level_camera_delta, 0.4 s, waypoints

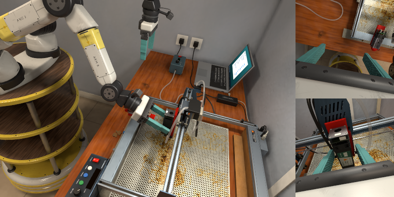R 137 584 534, 89 37 -27, -29 0 -96, 62. L 37 424 834, 0 100 0, -29 0 -96, 110. Camera 1500, 6 65 76, 100 -9 0

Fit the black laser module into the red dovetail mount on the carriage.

R442473517500500500500 L500500500500500500500
